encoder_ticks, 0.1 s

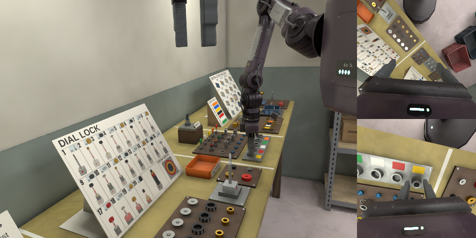R joints 28 121 -102 126 -18 -7 113, 94 -479 33, 0 1 -100, 46 89 0, 36. L joints 147 -10 -135 63 -77 73 147, 512 -6 476, 0 0 -100, 0 100 0, 110. Torso joints 798. Base. Camera 674 413 471, -28 -92 -27, -95 31 -6
2372,3424,887,3477,1843,1972,3338,36,3717,1930,516,2764,1171,2878,3725,110,798,0,0,2048

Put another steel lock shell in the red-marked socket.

2386,3462,898,3496,1816,1988,3334,36,3719,1929,514,2763,1171,2882,3723,110,797,0,0,2048
